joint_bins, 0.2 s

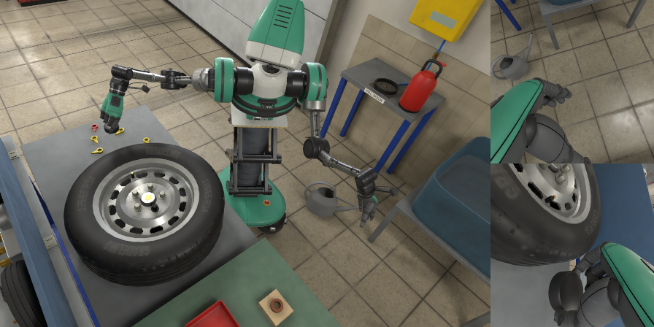R joints -46 44 91 112 77 -82 -40, 232 -658 259, 3 -38 -92, 100 7 0, 34, tips 14 13 124, 13 79 125, 6 45 63, -10 43 56, -22 42 51. L joints 52 -1 15 78 -31 -107 116, 618 371 132, 55 -10 -83, 55 -70 45, 96, tips 15 12 123, 21 -106 124, 4 -106 125, -13 -107 122, -28 -104 102. Torso joints 242. Base. Camera 1251 -294 1185, -66 14 -74, 8 99 11

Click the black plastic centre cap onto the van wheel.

133 145 119 128 139 128 122 50 128 128 128 128 128 128 128 128 128 128 128 128 128 128 128 128 128 128 128 128 128 128 255 128 128 128 128 128 128 128 128 128 128 128 128 128 128 128 128 128 128 128
